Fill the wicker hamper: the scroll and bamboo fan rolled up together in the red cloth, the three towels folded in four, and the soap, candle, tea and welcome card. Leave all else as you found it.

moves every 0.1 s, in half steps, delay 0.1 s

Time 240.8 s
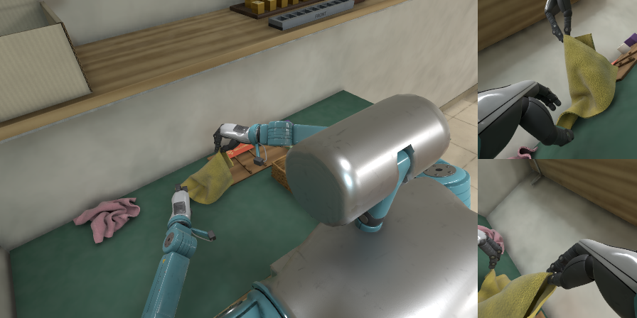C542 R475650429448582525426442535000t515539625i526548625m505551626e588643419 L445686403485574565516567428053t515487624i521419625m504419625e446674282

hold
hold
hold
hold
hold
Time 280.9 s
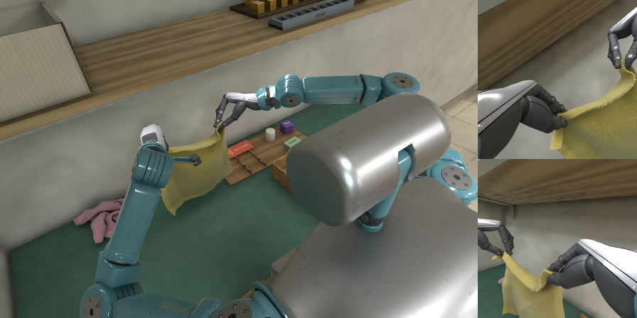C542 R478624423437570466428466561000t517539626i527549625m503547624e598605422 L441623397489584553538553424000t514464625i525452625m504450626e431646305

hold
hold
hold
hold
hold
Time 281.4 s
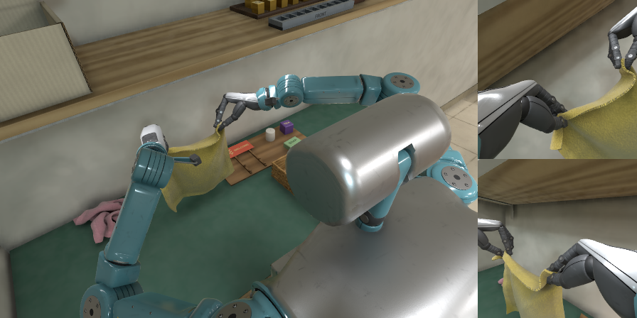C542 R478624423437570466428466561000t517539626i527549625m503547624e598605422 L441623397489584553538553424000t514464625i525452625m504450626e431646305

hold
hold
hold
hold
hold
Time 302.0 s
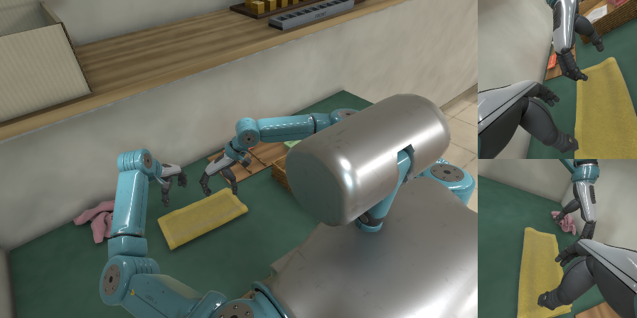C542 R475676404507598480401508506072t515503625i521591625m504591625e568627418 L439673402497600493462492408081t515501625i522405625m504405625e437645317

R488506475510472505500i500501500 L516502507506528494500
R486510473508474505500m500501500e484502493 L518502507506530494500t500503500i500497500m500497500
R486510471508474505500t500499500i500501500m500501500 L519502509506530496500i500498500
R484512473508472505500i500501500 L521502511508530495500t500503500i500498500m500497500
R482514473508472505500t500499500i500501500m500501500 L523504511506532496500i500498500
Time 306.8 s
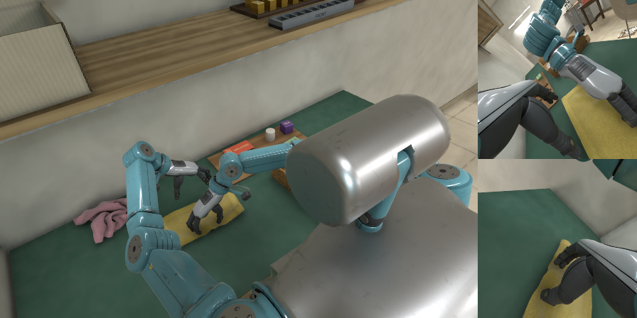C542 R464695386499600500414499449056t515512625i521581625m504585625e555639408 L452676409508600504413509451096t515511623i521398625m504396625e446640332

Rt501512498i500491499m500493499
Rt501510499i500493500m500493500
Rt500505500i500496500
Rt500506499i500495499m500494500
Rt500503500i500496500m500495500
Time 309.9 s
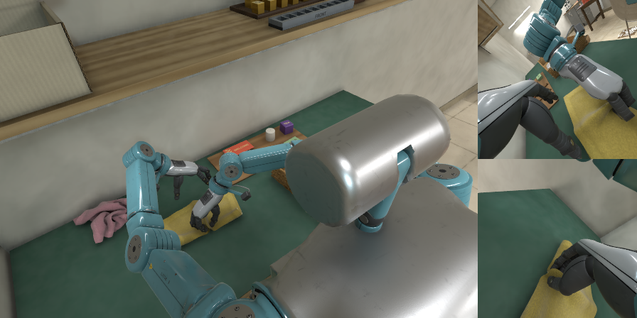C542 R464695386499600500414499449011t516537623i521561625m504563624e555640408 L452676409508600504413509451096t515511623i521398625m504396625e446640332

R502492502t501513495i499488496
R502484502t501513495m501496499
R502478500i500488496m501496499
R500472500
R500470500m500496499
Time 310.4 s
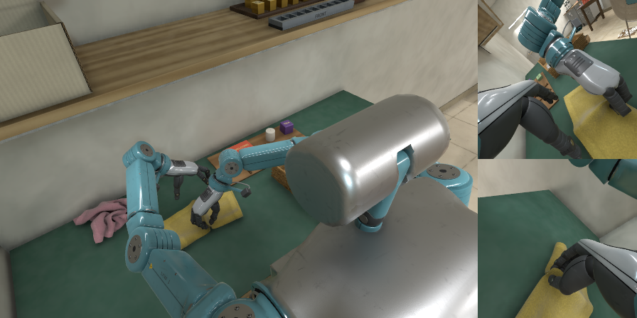C542 R465691387500600500414500449006t516539622i521560625m505560624e555637409 L452676409508600504413509451096t515511623i521398625m504396625e446640332

R500470500t501512496i499488496
R500472500t501513496
R500472500m500496499
R500474500i499487495
R500478500t501514495m500495498
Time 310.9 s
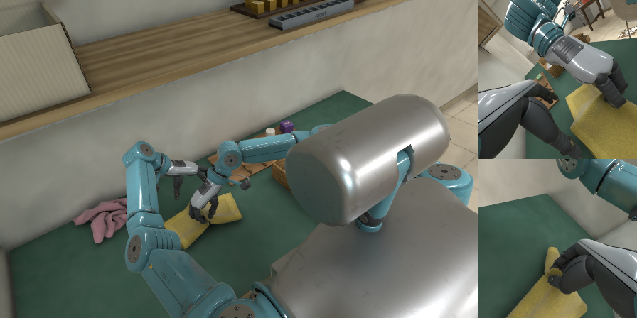C542 R465683387500600500414500449005t516539623i521560625m504560625e555634410 L452676409508600504413509451096t515511623i521398625m504396625e446640332

R500484500
R500490500
hold
R500498500
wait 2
L502504498498498502500
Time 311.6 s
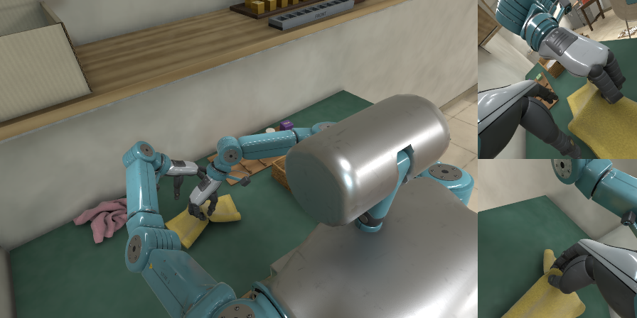C542 R465681387500600500414500449005t516539623i521560625m504560625e555632410 L452676409508600504413509451096t515511623i521398625m504396625e446640332

L506510494498498504500t500499501i500499500m500501500
L507518489496498506500
L509524485495496508500t500498501m500502500
L509530487495496508500t500493502i500502500
L507536489496498506500t500498501i500501500m500502500
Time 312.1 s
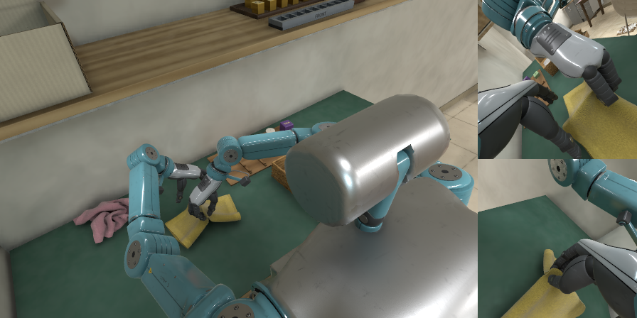C542 R465681387500600500414500449005t516539623i521560625m504560625e555632410 L454680406502600501414503448096t515509624i521397625m504397625e445645328

L504540494498498504500t500496501i500502501
L502542496t500502500m501500500
L500538498t500497501i500504501m500501500
L500532500t500501499i500501499
L500524500t500496501i500501500m500502500
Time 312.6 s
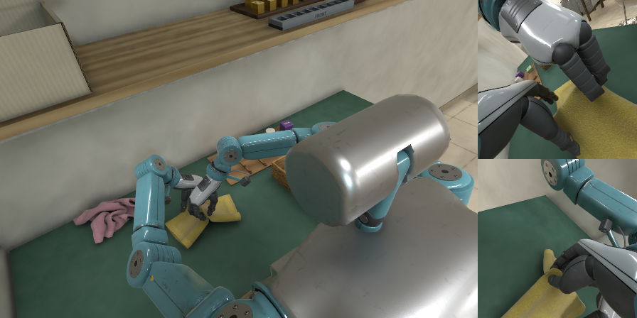C542 R465681387500600500414500449005t516539623i521560625m504560625e555632410 L454690405500600500415500447090t515505625i521402626m504399625e446650327

L500516500t500490502i500505501m500505500
L500508500t500502499i500498500m500501500
Lm500499500
Lt500507498
hold
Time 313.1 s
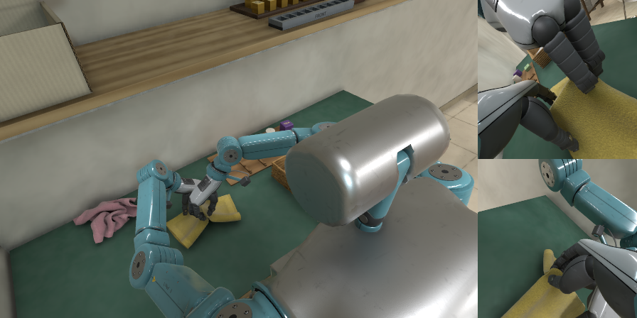C542 R465681387500600500414500449005t516539623i521560625m504560625e555632410 L454693405500600500415500447089t515505625i521400626m504400625e447650327

hold
Lt500498500i500502500m500502500
Lt500495501
Lt500489502i500506501m500504500
Lt500498500i500499500m500501500
Lt500495500i500503500m500502500
Lt500503499i500499499m500502500
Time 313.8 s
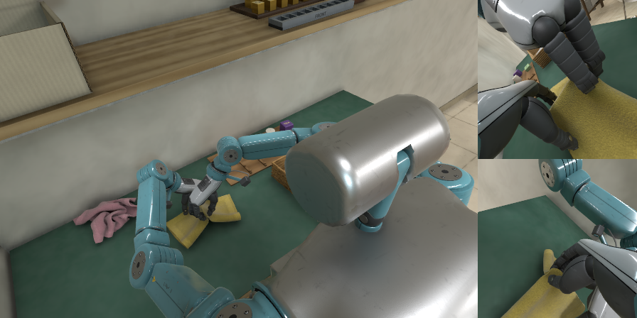C542 R465681387500600500414500449005t516539623i521560625m504560625e555632410 L454693405500600500415500447081t515500625i521403626m504403625e447650327

Li500502499
Lt500496500i500501500m500503500
Lt500488500i500506501m500505500
Lt500501500i500501500m500501500
Lt500496500i500506500m500503500
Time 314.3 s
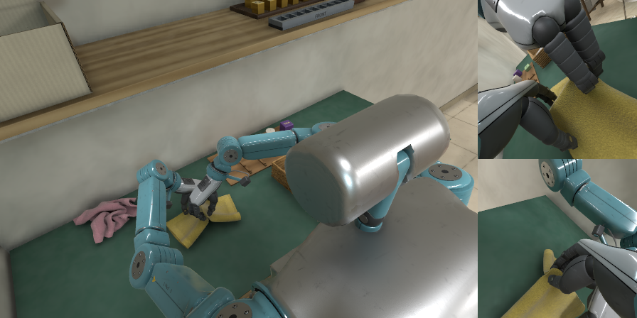C542 R465681387500600500414500449005t516539623i521560625m504560625e555632410 L454693405500600500415500447071t515493625i521407626m504408625e447650327

Lt500493500i500508500m500505500
Lt501489500i500509500
Lt501484499i500511500m500507500
Lt501486498i500510499m500508499
Lt500491498i500508499m500508499
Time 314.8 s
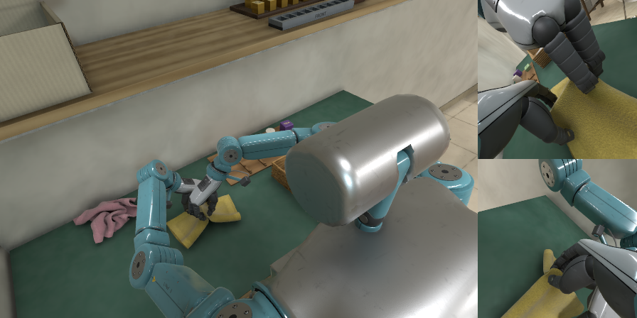C542 R465681387500600500414500449005t516539623i521560625m504560625e555632410 L454693405500600500415500447050t516482625i521419626m504414625e447650327

Li500505499m500507500
Lt499504500i500499500m500502500
Lt499511501i500493500m500497500
Lt499514501i500490500m500494500
Lt500511501m500494501
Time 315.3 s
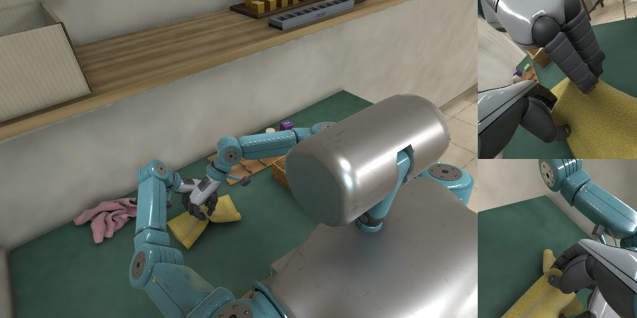C542 R465681387500600500414500449005t516539623i521560625m504560625e555632410 L454693405500600500415500447047t515483624i521421625m504419625e447650327

hold
hold
hold
Lt500498500i500502501m500503500
Lt500493500i500504501m500502500
Lt500498500i500502500m500502500
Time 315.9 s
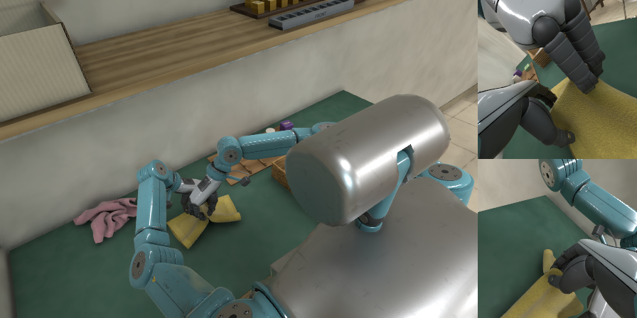C542 R465681387500600500414500449005t516539623i521560625m504560625e555632410 L454693405500600500415500447057t515489625i521417626m504417626e447650327

Lt500494499i500504499m500502499
Lt500499500i500502500m500503500
Lt500497500i500502500m500502500
Lt500492500i500506500m500503500
Lt500501500i500501500m500501500
Lt500494499i500505499m500503499
Lt500502500i500499500m500502500
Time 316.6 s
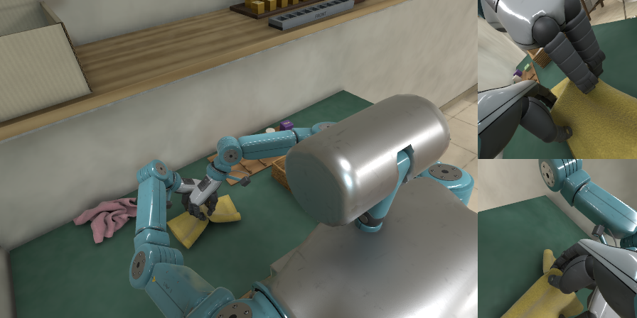C542 R465681387500600500414500449005t516539623i521560625m504560625e555632410 L454693405500600500415500447045t515482624i521423625m504420625e447650327

Lt500499500i500502500m500503500
Lt500498500i500502500m500501500
Lt501489498i500507499m500503499
Lt501481496i500512498m500505499
Lt501482496i500512498m500506499
Lt501487497i500509498m500506499
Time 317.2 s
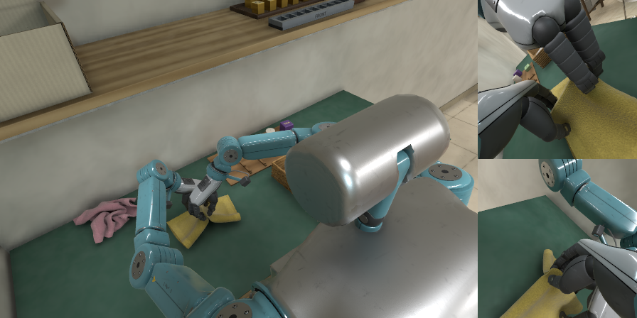C542 R465681387500600500414500449005t516539623i521560625m504560625e555632410 L454693405500600500415500447024t516469622i521433624m504426624e447650327

Lt500492498i500507499m500506499
Lt500494499m500505500
Li500505499m500504500
Lt500492498i500507499m500504500
Lm500504500
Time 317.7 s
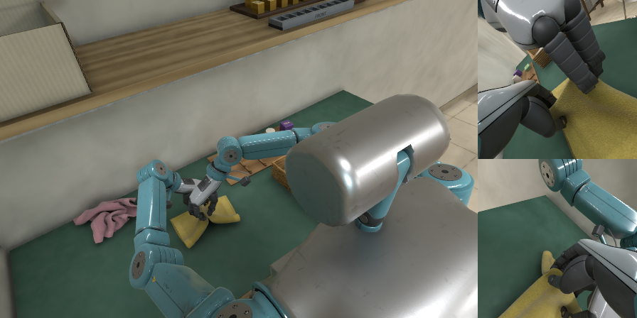C542 R465681387500600500414500449005t516539623i521560625m504560625e555632410 L454693405500600500415500447011t517462621i521438623m504434624e447650327

Lt500491497i499508498m500504499
Lt500490497i499509497m500504499
hold
hold
Lt500490496i500510497m500503499
hold
hold
Lt500489496
Li500510497
hold
Lm500503499
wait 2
Li499510497
Lm500503500
hold
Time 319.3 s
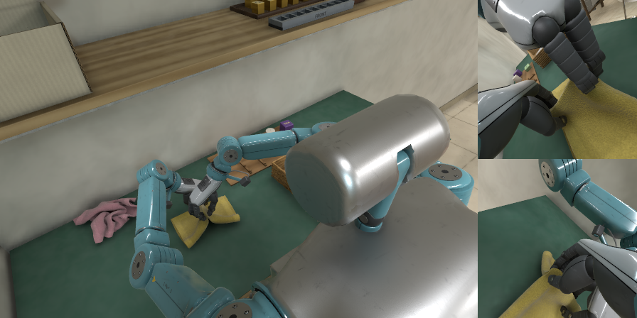C542 R465681387500600500414500449005t516539623i521560625m504560625e555632410 L454693405500600500415500447007t517461622i521439625m504438624e447650327

Lt500488496i500511496m500504499
hold
Lt500487496
hold
R500498500 L500492500
R500494500 L500482502t500487495i499512496m500504499
R500488500500498500500 L498468504
R502484500 L498456504
R502476498500498500500 L498444504
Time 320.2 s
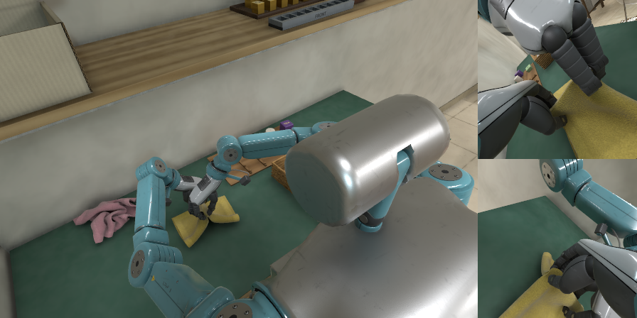C542 R465679387500600500414500448005t516540623i521560625m504560624e555631410 L454688405500600500415500447007t517461623i521439625m504439624e446648328

R504466498500498500500e502476506 L500436504m501504498
R508452499500498502500 L504430502500500498500
R512442499498498502500 L508428499502498496500e488470503
R518438499498498502500 L514430499m500504499
R522438501496498504500 L518436497502498496500
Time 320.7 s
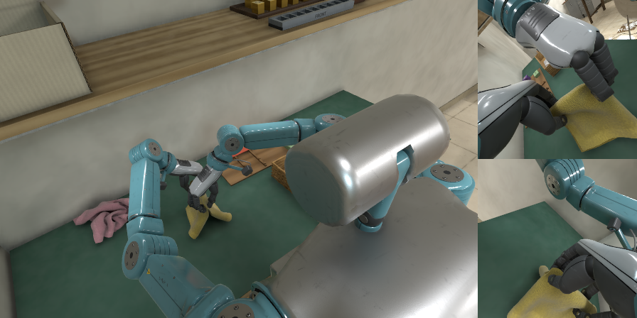C542 R467667386499600499415499447005t516540623i521560625m504560624e557624413 L455671406501600501415502447006t517461623i521439625m505439624e444640329

R528450502 L524448498502498496500
R530460506498498502500 L526460502502498496500
R535466508498496502500 L532466506
R541468509 L539468508502498498500
R549470513498498502500 L547470511
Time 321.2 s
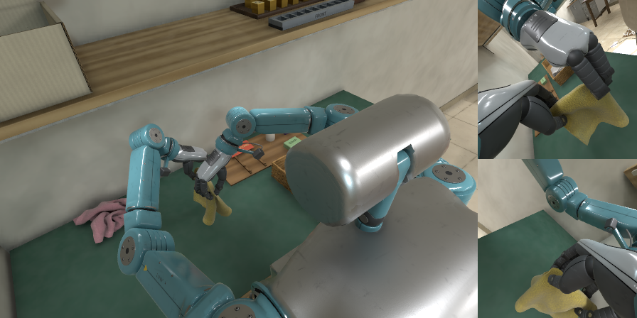C542 R475655387496600497417495445005t516540623i521560625m504560624e566621417 L462658407504600502416505446006t517461623i521439625m504439624e444638331

R555472514e553486521 L553472515502498498500
R561474516i499486495 L561474518
R565478520498498500500 L565478518500498498500
R572482521 L571480519
R576484523498498500500 L576486523502498498500
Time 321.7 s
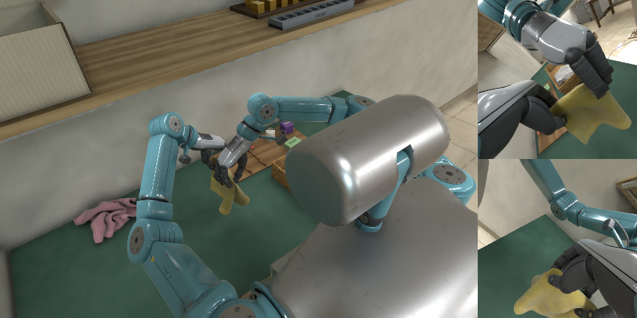C542 R491649392495600496417494444005t516540623i521560625m504560624e582619422 L478652411505600503417506444006t517461623i521439625m504439624e450636336

R572490523500498500500m500495498 L572490523
R561494520 L561494520
R547498515 L547496513
R533498510 L533498510
R516500505 L516500505
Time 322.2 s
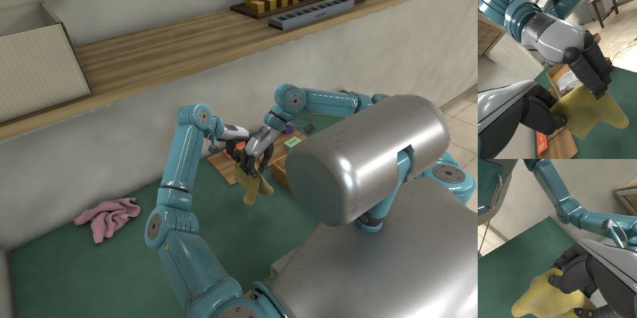C542 R507647397494600496418493444005t516540623i521560625m504559625e596621424 L494650416506600504418507444006t517461623i521439625m504439624e457635342

hold
hold
hold
hold
hold
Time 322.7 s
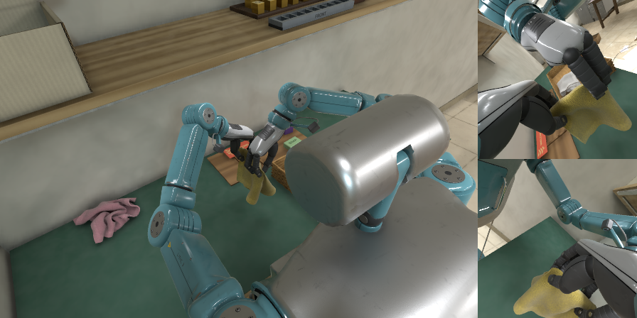C542 R508647398495600496418493444005t516540623i521560625m504559625e596621424 L495650417506600504418507444006t517461623i521439625m504439624e457636342

hold
hold
hold
hold
hold
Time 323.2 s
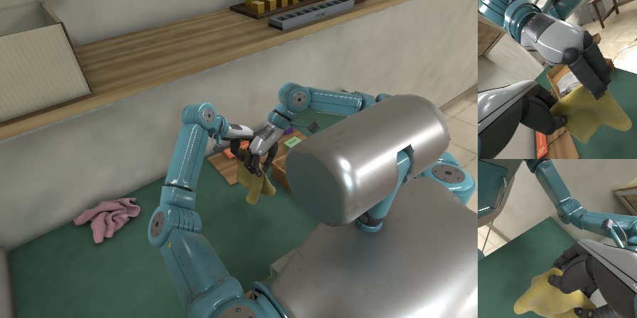C542 R508647398495600496418493444005t516540623i521560625m504559625e596621424 L495650417506600504418507444006t517461623i521439625m504439624e457636342

hold
hold
hold
hold
hold
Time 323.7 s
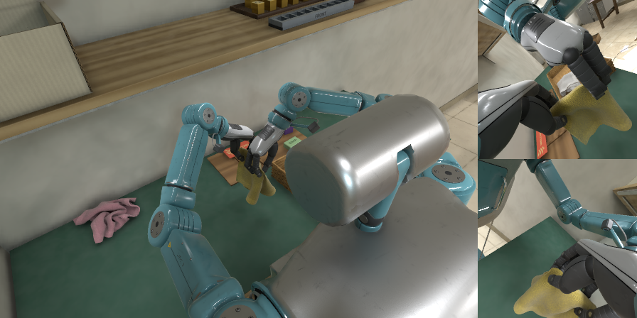C542 R508647398495600496418493444005t516540623i521560625m504559625e596621424 L495650417506600504418507444006t517461623i521439625m504439624e457636342

hold
hold
B500499500
B500493500
B500483500
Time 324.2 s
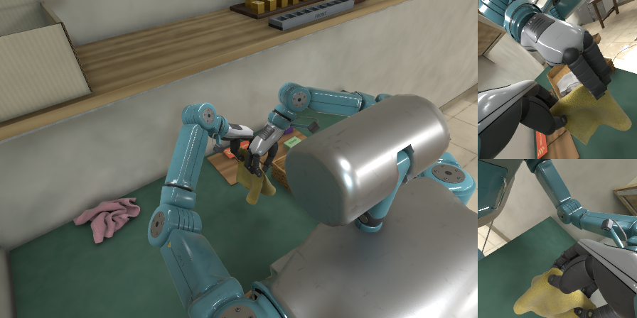C542 R508647398495600496418494444005t516540623i521560625m504559625e597621424 L495650417506600504418507444006t517461623i521439625m504439624e458636343

B500472500
B500461500
B500452500
B500445500
B500440500
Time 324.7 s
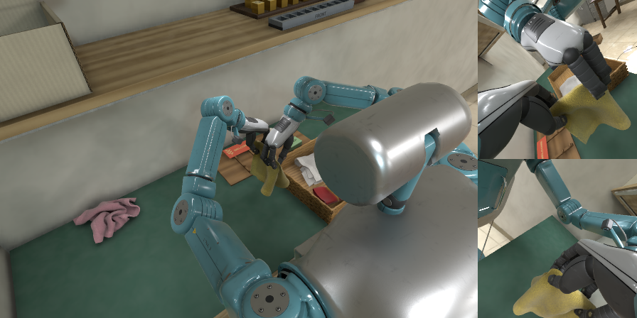C542 R524647409495600496418494444005t516540623i521560625m504559625e616621437 L512650428506600504418507444006t517461623i521439625m504439624e476636355

B500437500
B500435500
B500435500
B500438500
B500443500
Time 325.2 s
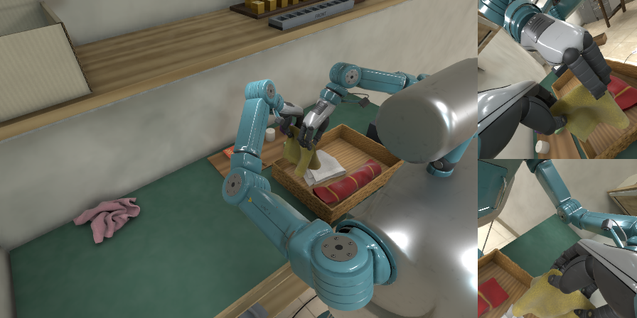C542 R554647429495600496418493444005t516540623i521560625m504559625e645621457 L541650448506600504418507444006t517461623i521439625m504439624e506636375

B500449500
B500457500
B500466500
B500477500
B500488500
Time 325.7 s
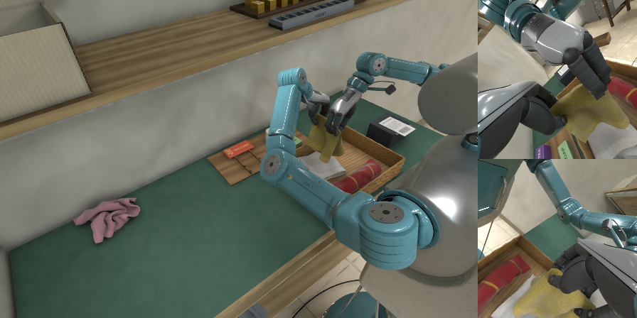C542 R574647443495600496418493444005t516540623i521560625m504559625e663621469 L561650462505600504418507444006t517461623i521439625m504439624e524636388

hold
hold
hold
hold
hold
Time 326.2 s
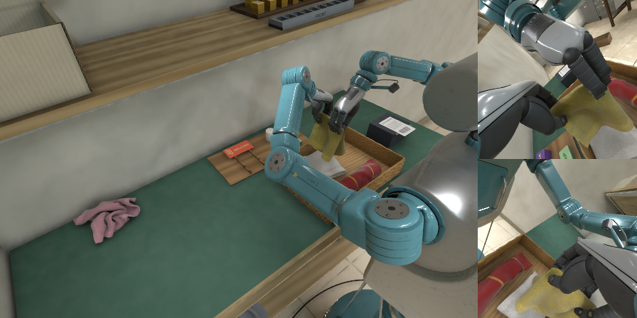C542 R575647444495600496418493444005t516540623i521560625m504559625e663621470 L562650463506600504418507444006t517461623i521439625m504439624e524636388

hold
hold
hold
hold
hold
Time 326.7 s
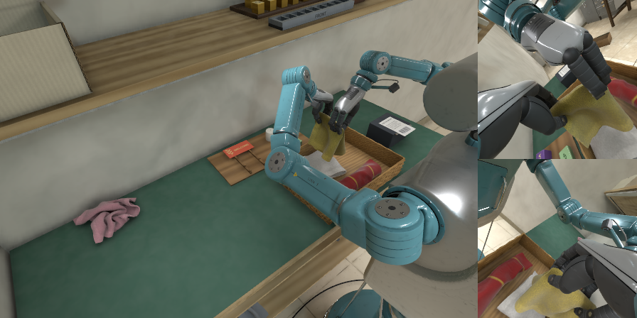C542 R575647444495600496418493444005t516540623i521560625m504559625e663621470 L562650463506600504418507444006t517461623i521439625m504439624e524636388

hold
hold
hold
hold
hold
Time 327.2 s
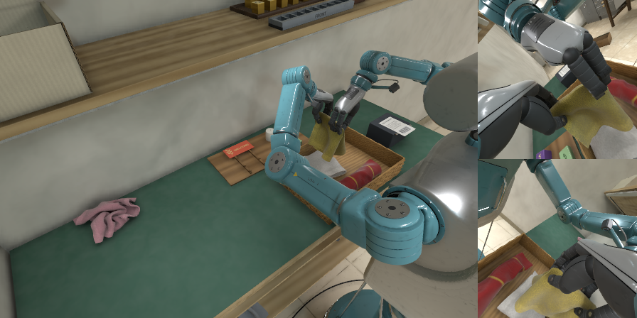C542 R575647444495600496418493444005t516540623i521560625m504559625e663621470 L562650463506600504418507444006t517461623i521439625m504439624e524636388

hold
hold
hold
hold
hold
